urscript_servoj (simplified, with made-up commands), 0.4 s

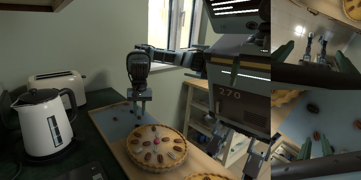R joints 130 58 -106 112 96 -84 0, 467 -296 43, 0 -1 -100, 79 -61 0, 25. L joints 145 28 -80 115 -56 99 -88, 339 82 251, 0 0 -100, 0 -100 0, 110. Torso joints 418. Base. Camera 875 185 413, -58 -73 -37, -78 63 -1
right: servoj([2.2726, 1.0121, -1.8507, 1.9510, 1.6714, -1.4716, 0.0011])
right: rq_move(198)
left: servoj([2.5359, 0.4945, -1.4015, 2.0106, -0.9737, 1.7272, -1.5363])
left: rq_move(0)
set_torso([0.418])
set_base([0.000, 0.000, 0.0000])

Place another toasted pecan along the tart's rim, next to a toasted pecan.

right: servoj([2.2377, 1.0095, -1.8589, 1.9490, 1.6445, -1.4454, -0.0264])
left: servoj([2.5362, 0.4949, -1.4011, 2.0117, -0.9732, 1.7272, -1.5358])
set_base([0.000, 0.000, -0.0001])
